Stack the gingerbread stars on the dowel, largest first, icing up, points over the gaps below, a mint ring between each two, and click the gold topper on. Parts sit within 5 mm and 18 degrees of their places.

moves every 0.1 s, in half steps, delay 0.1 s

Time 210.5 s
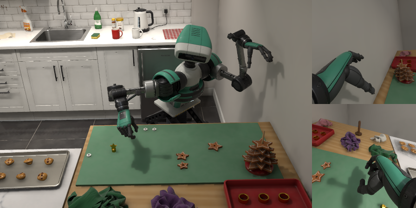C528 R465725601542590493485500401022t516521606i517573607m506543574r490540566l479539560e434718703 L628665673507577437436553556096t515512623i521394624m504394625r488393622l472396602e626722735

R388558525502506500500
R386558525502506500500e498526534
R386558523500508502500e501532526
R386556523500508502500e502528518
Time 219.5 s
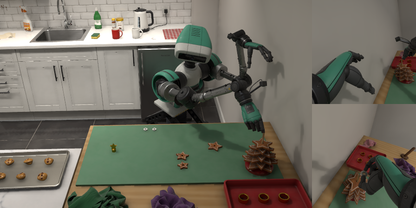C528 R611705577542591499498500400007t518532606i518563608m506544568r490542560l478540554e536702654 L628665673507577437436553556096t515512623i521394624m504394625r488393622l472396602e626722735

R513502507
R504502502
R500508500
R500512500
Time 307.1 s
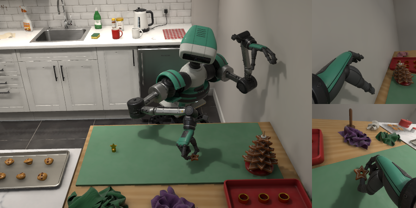C528 R537745584530591470430500429017t517524607i517568608m506544565r490541558l479540553e466719660 L631665666504577436439553560096t515512623i521394624m504394625r488393622l472396602e632722728

R608420492500488500500t500503498r500501499l500501499
R606418492498488500500t500504498i501492497m500501499
R606418494498486500500t500505498r499501499l500501499
R608418494500486500500t500506497i501491496r499501499e605466474
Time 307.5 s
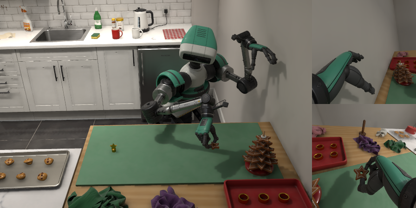C528 R560727582532591473437500423017t517524607i517568608m506545563r490542557l478541552e487720649 L631665666504577436439553560096t515512623i521394624m504394625r488393622l472396602e632722728

R608420492500488500500t500507497i502490495e609456483
R608420492498488498500t500508497i502489495r500501499e610452493
R608426494498488498500e609452506
R608444494498488500500
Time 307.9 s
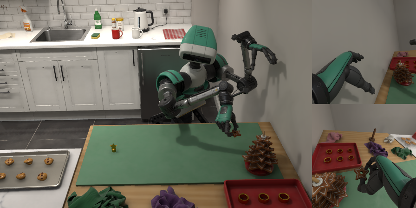C528 R583711581535591477445500417017t517524607i517568608m506545563r490542556l478542551e510711645 L631665666504577436439553560096t515512623i521394624m504394625r488393622l472396602e632722728

R604466492498488500500
R580488492498492498500
R550498493498494498500
R522502496
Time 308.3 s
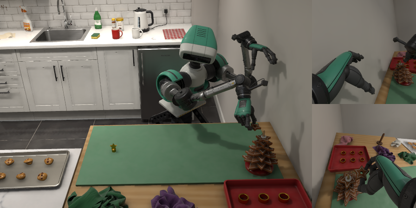C528 R603704580536591480451500413017t517524607i517568608m506545563r490543556l478542551e532703649 L631665666504577436439552560096t515512623i521394624m504394625r488393622l472396602e632722728

Rt500505498i501492497
Rt500503499i501494498
hold
hold
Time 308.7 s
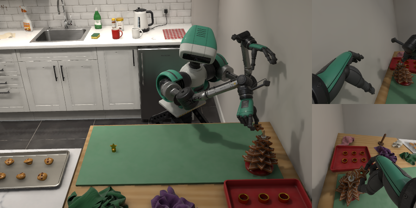C528 R604704580537591479452500412017t517524607i517568608m506545563r490543556l478542551e534702650 L631665666504577436439553560096t515512623i521394624m504394625r488393622l472396602e632722728

R514504498r500500501
R530506497
R538504496
R536504496
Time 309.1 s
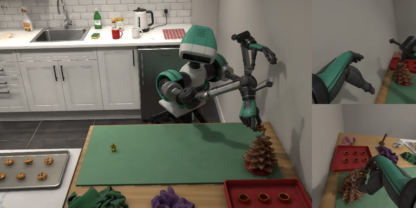C528 R608705579537591480452500412017t517524607i517568608m506545563r490543557l478542551e537702652 L631665666504577436439553560096t515512623i521394624m504394625r488393622l472396602e632722728

R522504498
R506504501
R498506500
R498512498
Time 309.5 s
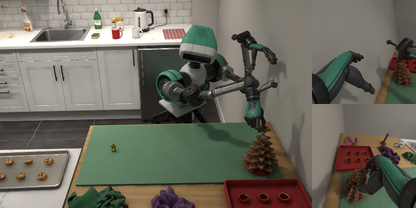C528 R612706579537591479452500412017t517524607i517568608m506545563r490543557l478542551e543700654 L631665666504577436439553560096t515512623i521394624m504394625r488393622l472396602e632722728

R500514500
R500516500
R500516500
R500514500500500502500
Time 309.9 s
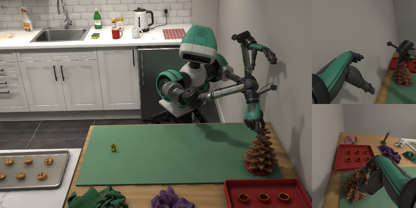C528 R612710578537591479452500412017t517524607i517568608m506545563r490543557l478542551e541702653 L631665666504577436439552560096t515512623i521394624m504394625r488393622l472396602e632722728

hold
hold
hold
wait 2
R498508500
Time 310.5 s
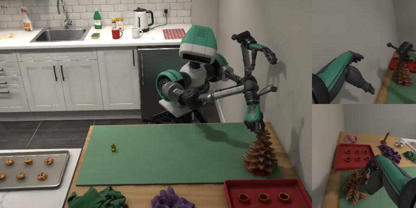C528 R612711578536591479452499412017t517524607i517568608m506545563r490543557l478542551e541703653 L631665666504577436439553560096t515512623i521394624m504394625r488393622l472396602e632722728

R498518500
R500520500
R500516500
R500508500
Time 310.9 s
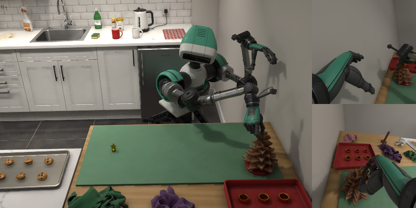C528 R612714578536591479452499412018t517524607i517568608m506545563r490543557l478542551e540705652 L631665666504577436439552560096t515512623i521394624m504394625r488393622l472396602e632722728

hold
Rt499503498
R500502500
Ri501493497
Rt499504498i501492497r500500499
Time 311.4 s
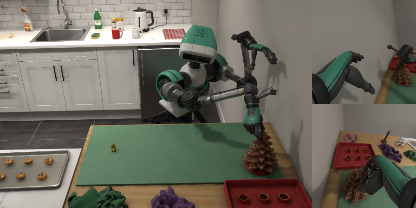C528 R612715579536591479452499412017t517524607i517568608m506545563r490543557l478542551e540706652 L631665666504577436439553560096t515512623i521394624m504394625r488393622l472396602e632722728

Ri501494498
Rt500501499i501498499r500501500
R500500500t500499500i500501500r500500501
Rt500498500i500501500
Rt500497500i500502500
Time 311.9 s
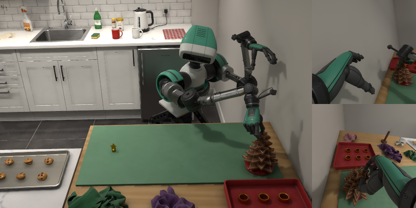C528 R612715579536591479452499412018t517524606i518568608m506545563r490543557l478542551e540706652 L631665666504577436439553560096t515512623i521394624m504394625r488393622l472396602e632722728

Rt500497500i500502500
R498496502t499495500i499506500m500499502r500500501l500499501
R496482503t499497500m500499505r500500503
R489468506t499499500m500498507r500500504l501498505
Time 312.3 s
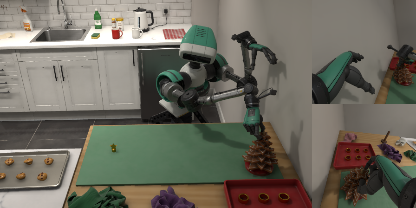C528 R612715579536591480452499412024t517520607i517572608m506545563r490542557l478541551e540706652 L631665666504577436439552560096t515512623i521394624m504394625r488393622l472396602e632722728

R467454518500496500500m500499507r500500504l501499504e463486488
R440450531500492498500t500498500i500503499m500500506r500500503e427492474
R407460536500490500500r500498504l501499503
R385472538502488500500r500498504
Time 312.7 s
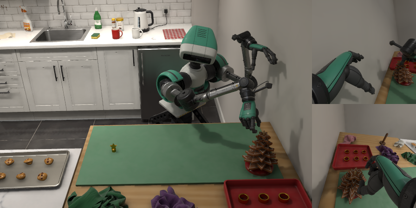C528 R606707582537591480454499411027t516518607i516576608m506543572r490542562l479540556e532704649 L631666666504577436439552560096t515512623i521394624m504394625r488393622l472396602e632722728

R374486534502488500500l500499502
R372494532502486500500l500500502
R371498530502486502500
R369500531502486502500e374520522
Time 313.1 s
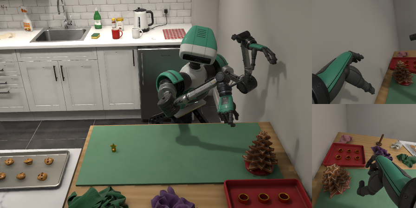C528 R581703589539591483462499408030t516516607i516578607m506544574r490540566l479539559e506710645 L631665666504577436440552560096t515512623i521394624m504394625r488393622l472396602e632722728

R369500531502488500500e372512536
R369498531500488500500
R371498530500486502500
R371500528502486502500
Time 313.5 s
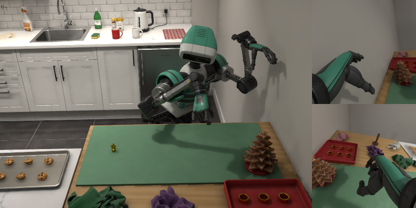C528 R553703595540591486470499405030t516516607i516578607m506544574r490540566l479539559e480713652 L631665666504577436440553560096t515512623i521394624m504394625r488393622l472396602e632722728

R371502528502486500500
R371506530502486500500
R373512530500488500500
R373518530500488502500e427506604
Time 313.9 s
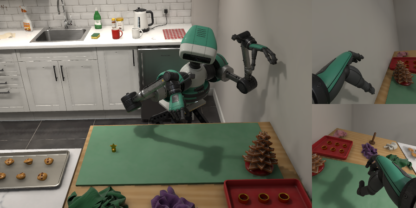C528 R526704601541591491480500402030t516516607i516578607m506544574r490540566l479539559e457713669 L631665666504577436439552560096t515512623i521394624m504394625r488393622l472396602e632722728

R375528528500488502500e441512604
R376534525502488500500e454520597
R379542527502488500500e465524591
R381546527500486500500e474528584
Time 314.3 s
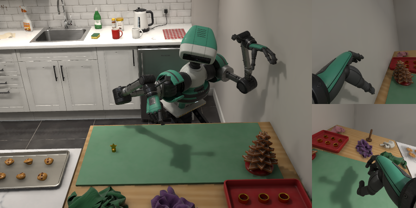C528 R500710607542591495489500401030t516516607i516578607m506544574r490540566l479539559e443715691 L631665666504577436439552560096t515512623i521394624m504394625r488393622l472396602e632722728

R383552526500486502500e482530574
R385556526500488502500e489530565
R387560526502488502500e495532552
R387558526502488500500e498530537
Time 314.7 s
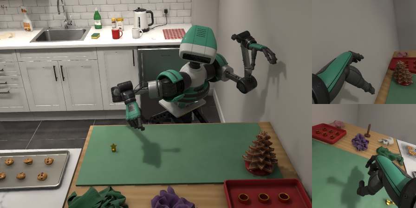C528 R475721612542591499498499400030t516516607i516578607m506544574r490540566l479539559e439722708 L631665666504577436439553560096t515512623i521394624m504394625r488393622l472396602e632722728

R387558526500488500500
R387554526500488502500
R389550527500488502500
R399546524500488502500
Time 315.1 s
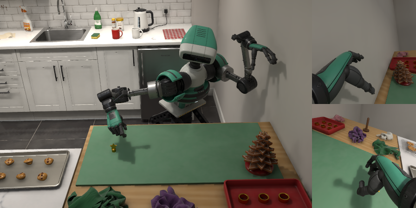C528 R451733618543590503507500400030t516516607i516578607m506544574r490540566l479539559e438728714 L631665666504577436440553560096t515512623i521394624m504394625r488393622l472396602e632722728

R426534517500492502500
R453520510500494502500
R479508506
hold
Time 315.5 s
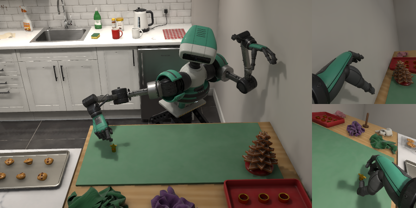C528 R435740621542591506514500401030t516516607i516578607m506544574r490540566l479539559e439729714 L631665666504577436440553560096t515512623i521394624m504394625r488393622l472396602e632722728

hold
hold
hold
Rt500499501i499501502
Rt501495508i498506510
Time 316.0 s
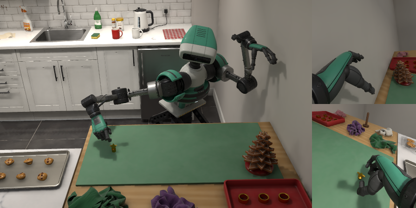C528 R434741622542591506514500401030t516516607i516578607m506544574r490540566l479539559e439728713 L631665666504577436439553560096t515512623i521394624m504394625r488393622l472396602e632722728

Rt502487515i498517516
Rt498478514i500521513
Rt499478508i501515506
Ri501508501
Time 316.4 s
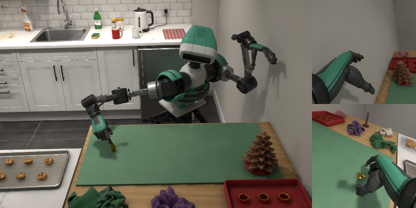C528 R434741622542591506514500401053t517503622i514596623m506544574r490540566l479539559e439728713 L631665666504577436439553560096t515512623i521394624m504394625r488393622l472396602e632722728

Rt499495500i500504500
Rt499498499
hold
Rt500507501i500492501
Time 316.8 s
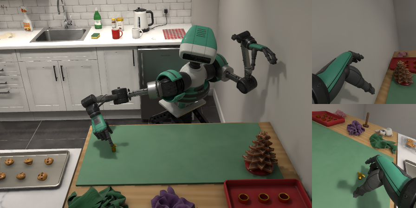C528 R434741622542591506514500401071t515488623i515604624m506544574r490540566l479539559e439728713 L631665666504577436439553560096t515512623i521394624m504394625r488393622l472396602e632722728

R500500500t500514502i500486502
R500500498t500514501i500484501
R500502498i500487500
R502502498i500488500
